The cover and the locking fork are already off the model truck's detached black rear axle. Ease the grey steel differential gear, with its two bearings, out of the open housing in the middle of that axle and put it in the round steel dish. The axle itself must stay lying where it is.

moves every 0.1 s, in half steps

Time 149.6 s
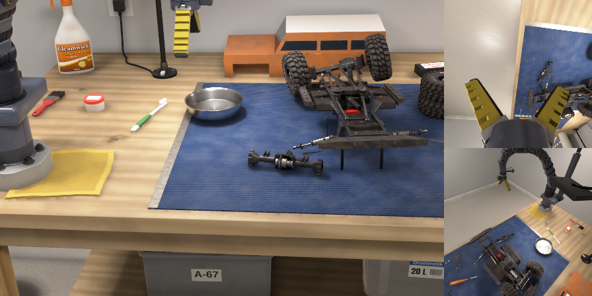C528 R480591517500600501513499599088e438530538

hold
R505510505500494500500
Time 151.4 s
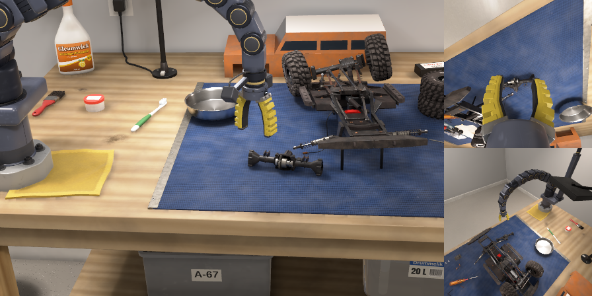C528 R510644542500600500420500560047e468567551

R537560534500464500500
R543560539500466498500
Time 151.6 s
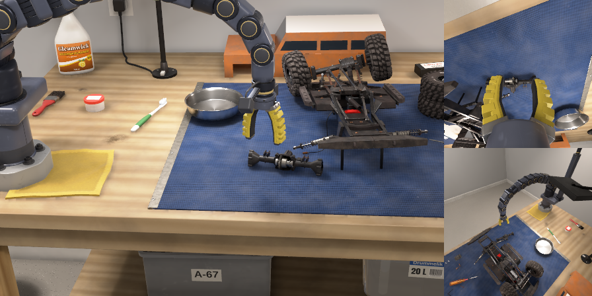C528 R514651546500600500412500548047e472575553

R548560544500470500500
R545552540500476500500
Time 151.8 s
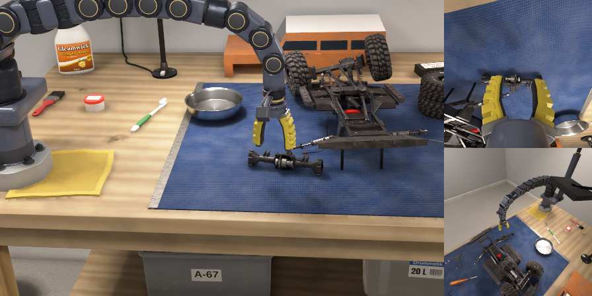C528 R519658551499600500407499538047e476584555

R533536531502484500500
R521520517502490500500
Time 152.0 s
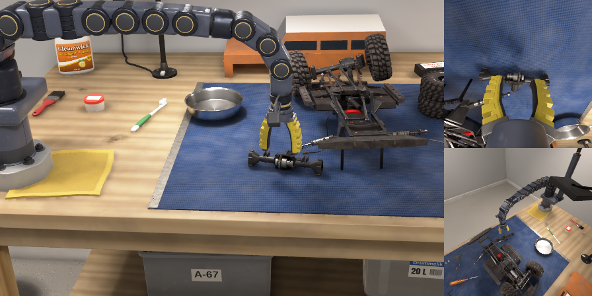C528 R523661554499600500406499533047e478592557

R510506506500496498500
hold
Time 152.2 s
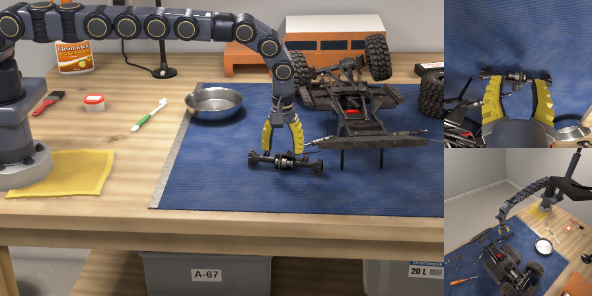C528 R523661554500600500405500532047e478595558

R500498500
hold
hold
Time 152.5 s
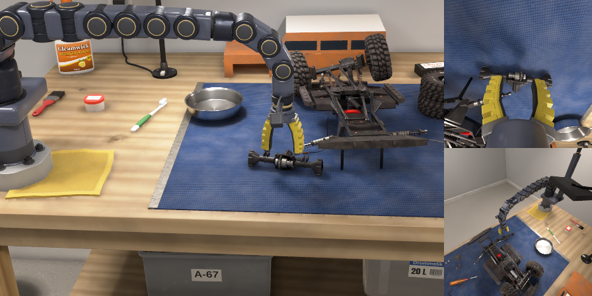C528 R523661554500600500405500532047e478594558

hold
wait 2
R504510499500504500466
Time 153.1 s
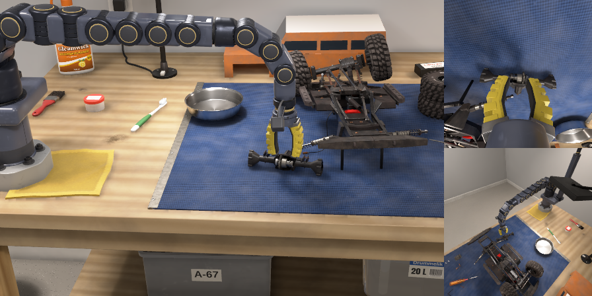C528 R525664554500600500406500535018e479598558

R502526500
R502518500500502500500
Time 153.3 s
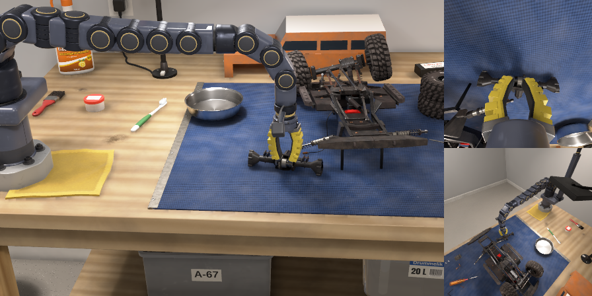C528 R525667554500600500406500535015e479602558

R502512500
R500510498
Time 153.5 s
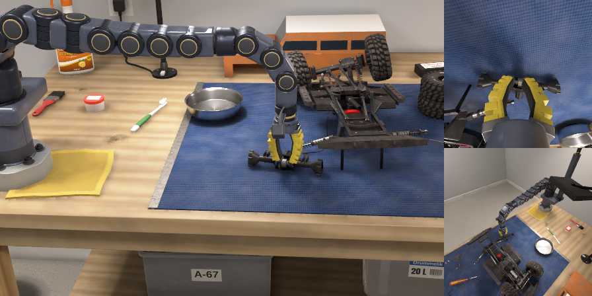C528 R525667553500600500407500536015e479603558

R499510494
R499512494500494500500
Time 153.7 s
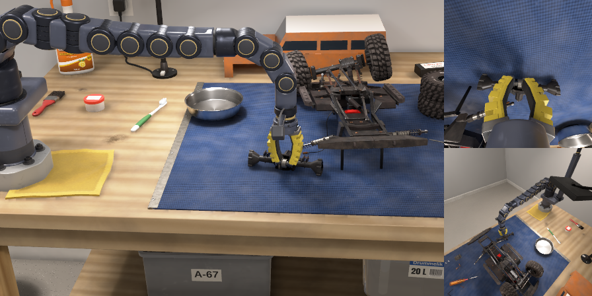C528 R525668552499600500406499535015e479603557

R499512494500488500500
R499512496501480498500
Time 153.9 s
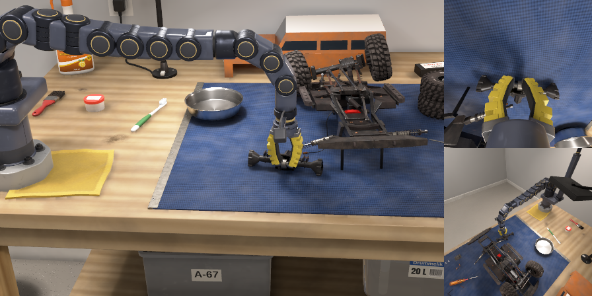C528 R524668551499600500405499530015e479604556

R499514496501474498500
R499514496500472500500
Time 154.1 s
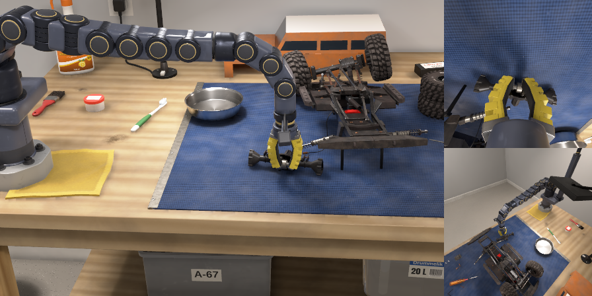C528 R524670551500600500402500520014e478605555

R499516494500474500500e500514502
R501516496500476500500e501510504
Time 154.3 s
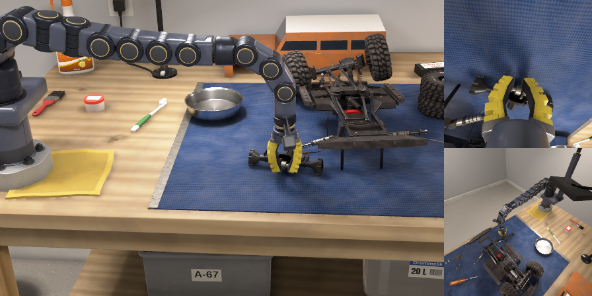C528 R524672550500600500400500510014e478607555

R501514496500482500500
R501512496500490500500
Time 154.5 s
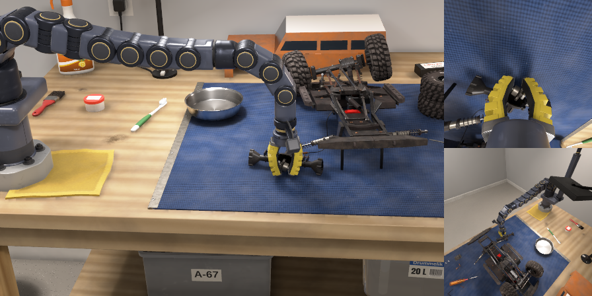C528 R524673550500600500400500504015e478609556

R500508498500496500540
R498504499500500500500
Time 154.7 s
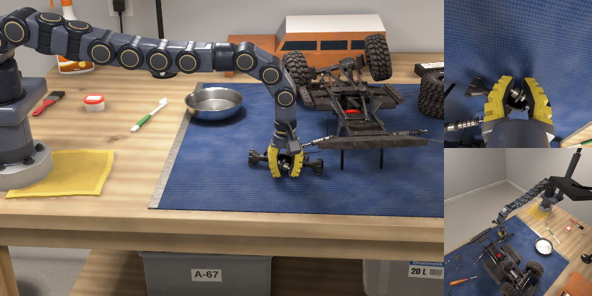C528 R524674550500600500400500503025e478610555

hold
hold
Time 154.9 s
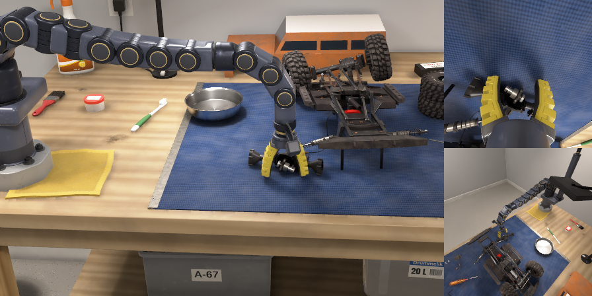C528 R524674549500600500400500503056e478609555

R500500502500502500500
R500500506500516500500
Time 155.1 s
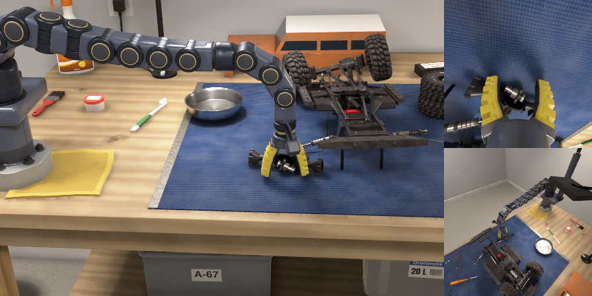C528 R524674550500600500400500505056e478610555

R497500513500530500500
R498500515500538500500
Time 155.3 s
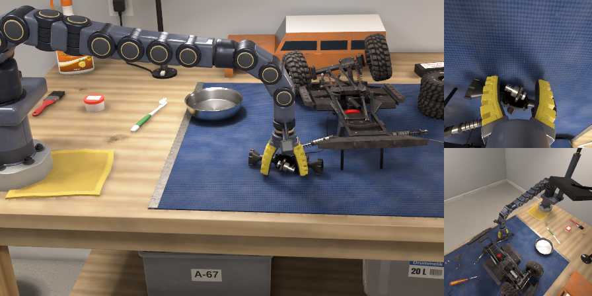C528 R524674551500600500402500519056e479608556

R498500515500536500500
R501502512500526500500
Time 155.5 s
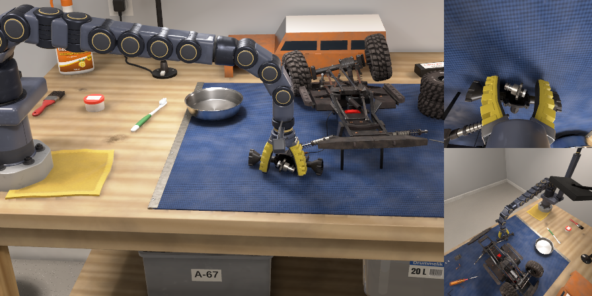C528 R524674553500600500405500531056e479606558

R502500510500516500500
hold
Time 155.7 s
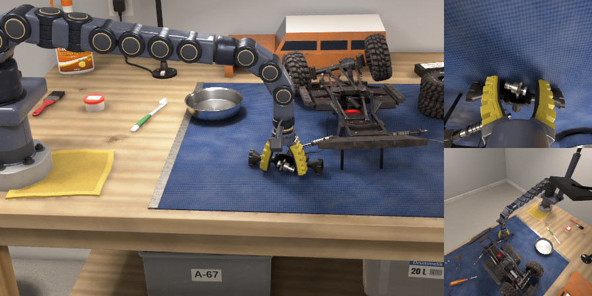C528 R524674554500600500407500536056e479606559

hold
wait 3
R503500503500502500474
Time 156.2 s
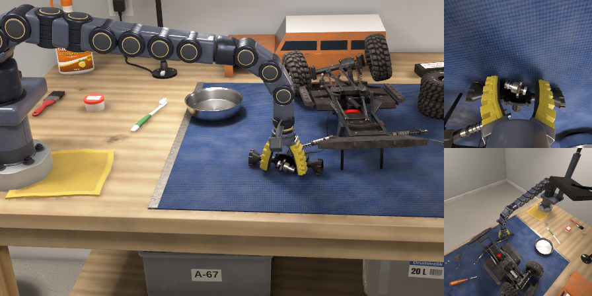C528 R524674554500600500407500536056e479606559

R505500505
R503502503
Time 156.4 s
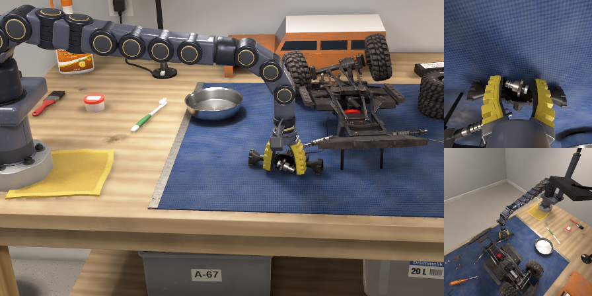C528 R524674554500600500407500536039e479608559

R499502502
hold
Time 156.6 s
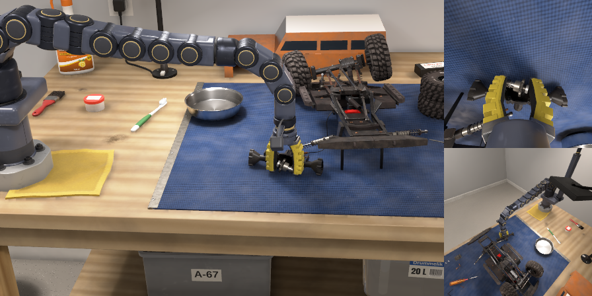C528 R524674554500600500407500536037e479608559

hold
hold
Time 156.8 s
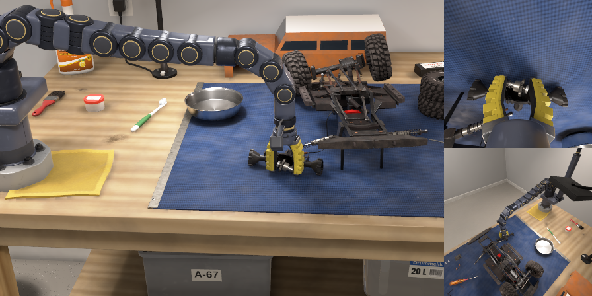C528 R525674554500600500407500536037e479608559

R496494491500500500505
R492482484
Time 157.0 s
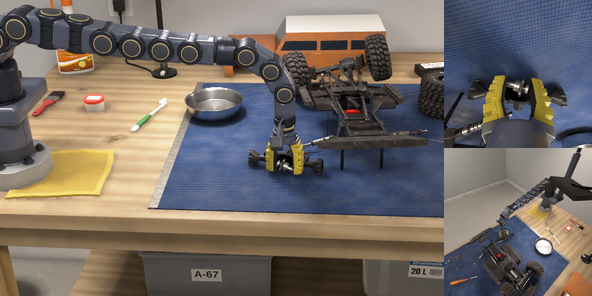C528 R524673554500600500407500536037e479606559

R494460483
R494442493
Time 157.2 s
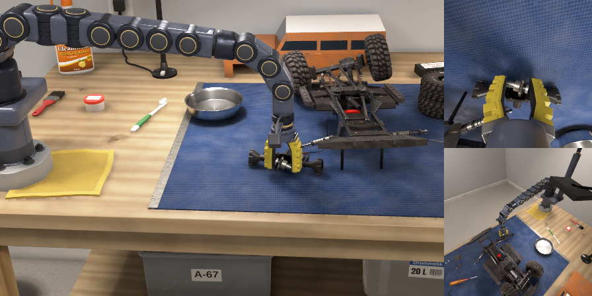C528 R523669552500600500407500537037e479601557

R485438520
R473444548499500502500
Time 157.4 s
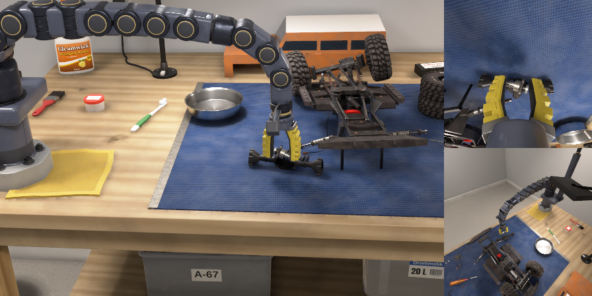C528 R522663553500600501407500537037e478592558

R464466571
R461490584
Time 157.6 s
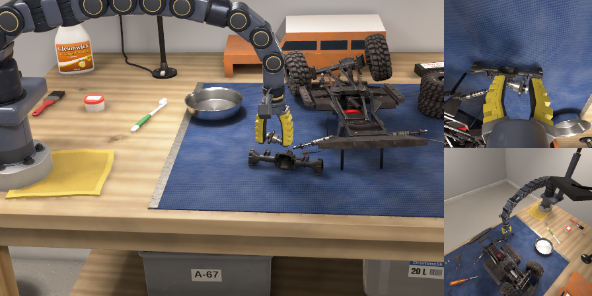C528 R518659561500600500407500537037e476584564

R463500590
R461502590
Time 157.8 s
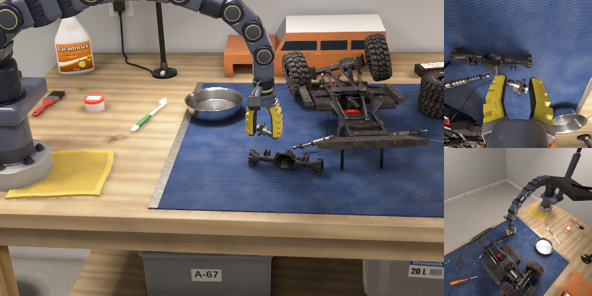C528 R514659571499600500407500537037e474580571

R461500592
R459502591
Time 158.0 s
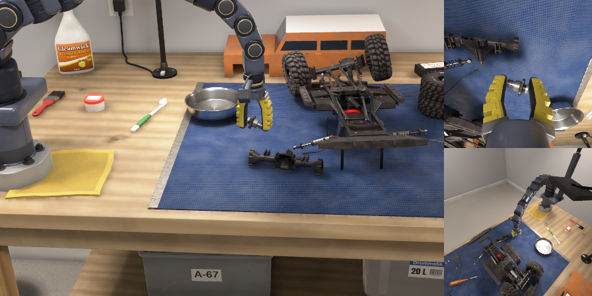C528 R509659582499600500407499537037e472577578

R461500592
R459502591
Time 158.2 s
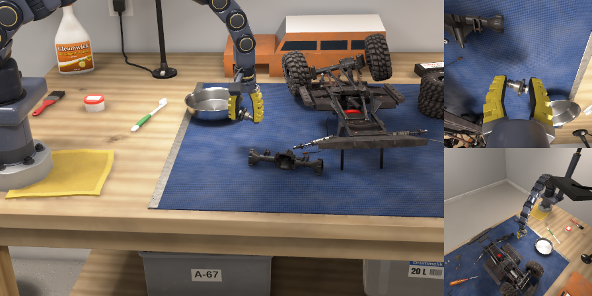C528 R505659592500600500407500537037e469576586

R461502590
R461502590
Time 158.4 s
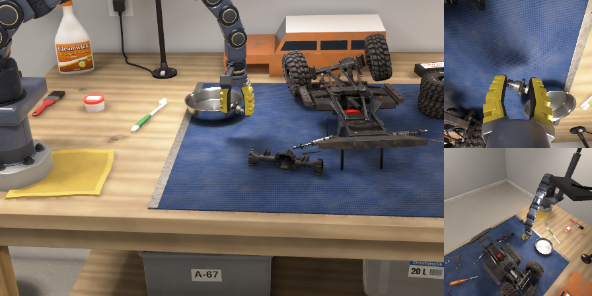C528 R500659602500600500407500537037e467575594

R459502593
R459500591
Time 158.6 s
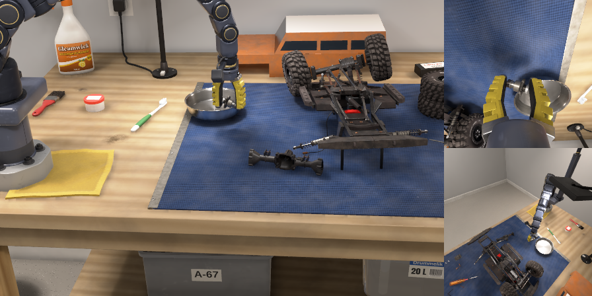C528 R496659612500600500407500537037e463574602

R462500586
R465500581
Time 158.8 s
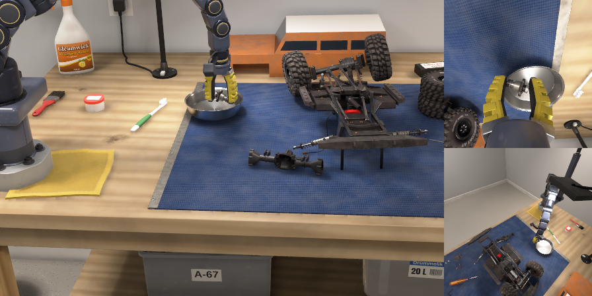C528 R492659622500600500407500537037e460574609

R472500563
R482500542
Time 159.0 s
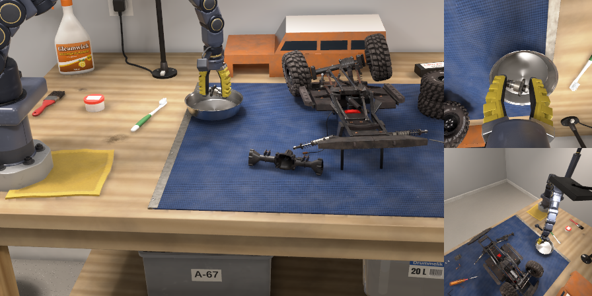C528 R488659630500600500407500537037e457575614

R493500520
R498500507
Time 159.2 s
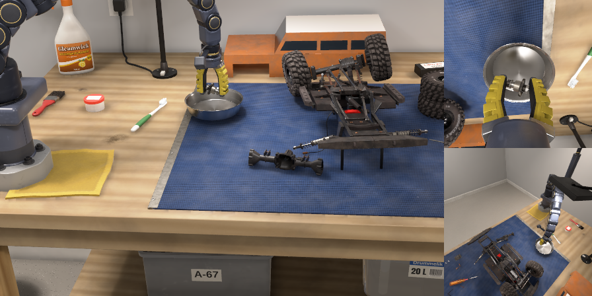C528 R487659632499600500407499537037e457575615

hold
hold
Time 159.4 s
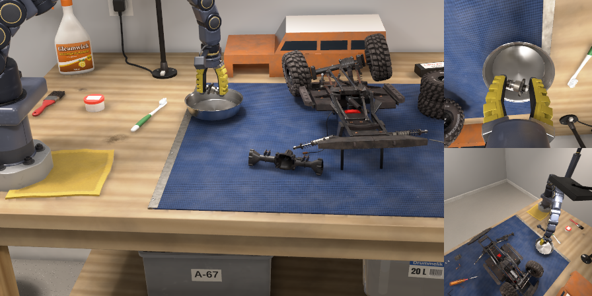C528 R487659632499600500407499537037e457575616

R500518500
R500538500
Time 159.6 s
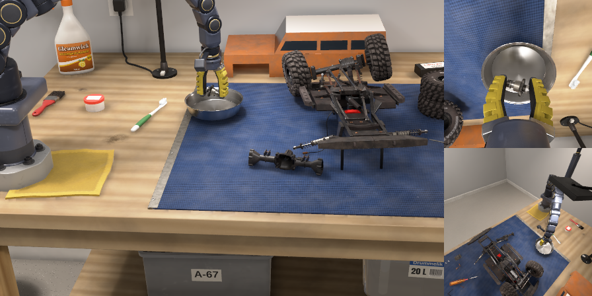C528 R487662632500600500407500537037e457576616

R500544498
R500542498
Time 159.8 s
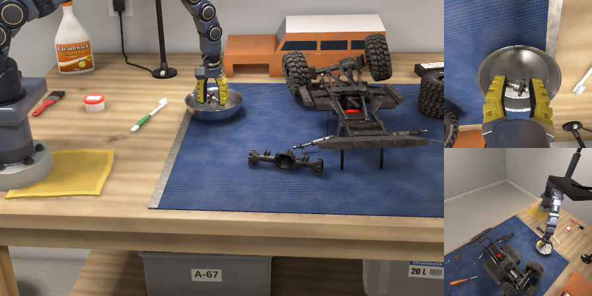C528 R487667632499600500407499537037e458580616

R500530500
R500516502
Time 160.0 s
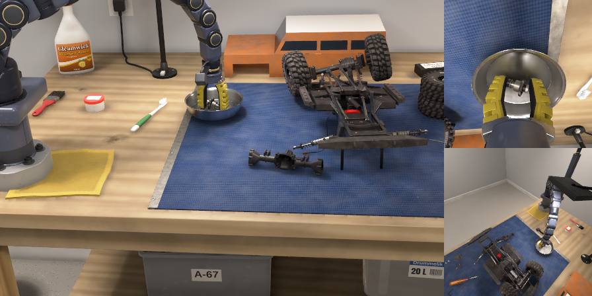C528 R487670632499600500407499537037e459583616

hold
R500502500
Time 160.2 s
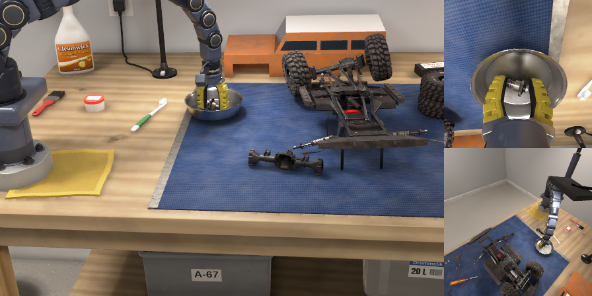C528 R487670632499600500407500537037e459584616

hold
hold
R500502500500500500514
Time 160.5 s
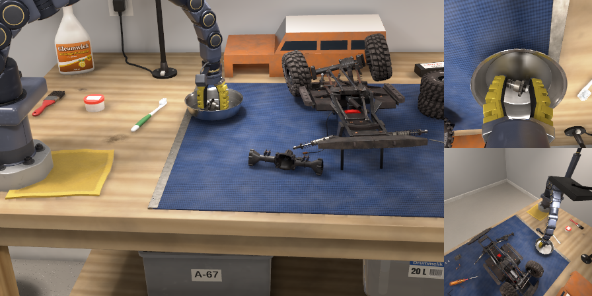C528 R487670632499600500407499537037e459584616

hold
hold
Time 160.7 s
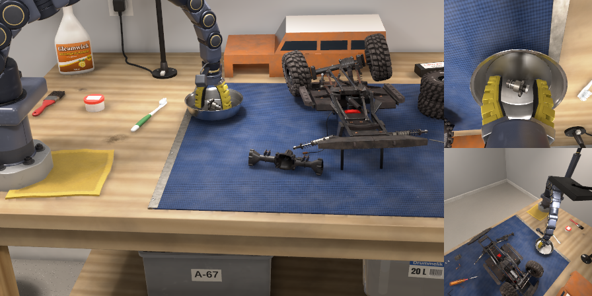C528 R487670632499600500407499537051e459584616

hold
R500490500
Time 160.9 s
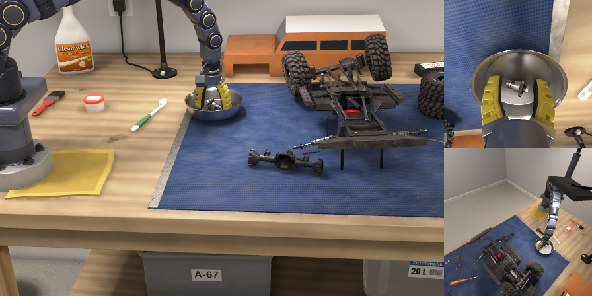C528 R487670632499600500407499537051e459584616

R500472500
R502450500
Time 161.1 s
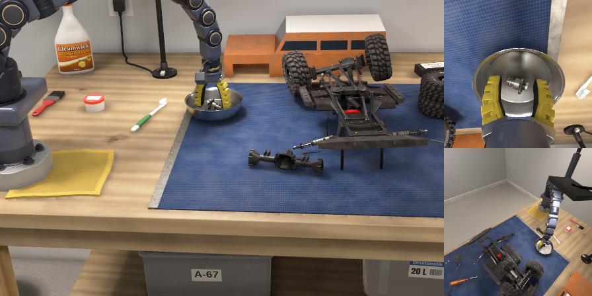C528 R487668632500600500407499537051e458582616

R500428500
R498430500
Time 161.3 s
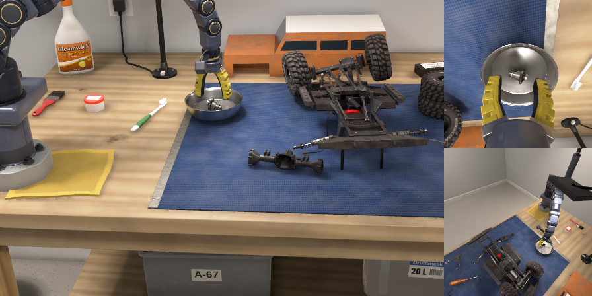C528 R487660632500600500407500537051e457576615

R500444498
R500466500
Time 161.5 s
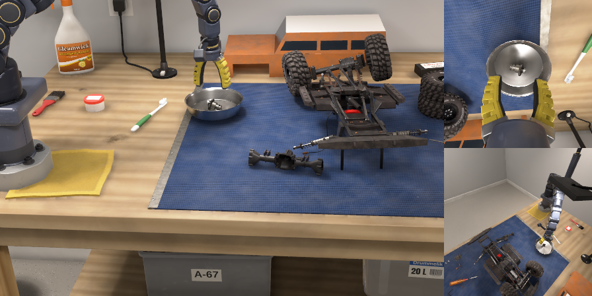C528 R487653632500600500407500537051e455571615

R500488500
hold
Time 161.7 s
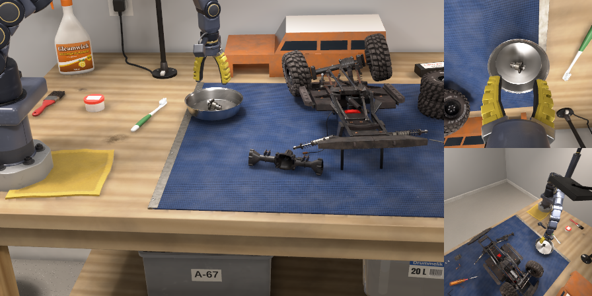C528 R487652632500600500407500536051e455569615

R500500498
hold
